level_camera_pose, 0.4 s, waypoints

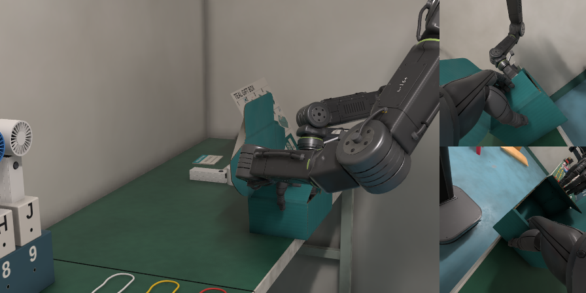R 225 546 1675, 6 98 18, -28 19 -94, 1, tips 13 48 102, 17 61 104, 3 61 103, -11 60 102, -23 63 92. L 141 472 1472, 18 88 44, -34 47 -81, 62, tips 12 -2 104, 18 -77 105, 3 -76 105, -10 -77 102, -23 -78 91. Base. Camera 1369, 0 24 97, 100 1 0
R556637669506598518472519406001t500500500i500500500m500500500r500500500l500500500 L535618618518588544466547419062t500500500i500500500m500500500r500500500l500500500 B500500500

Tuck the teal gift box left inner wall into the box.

R557639669506598519472520406000t506532476i500484497m500496500r500498499 L535622621513594531463534413062m500499500
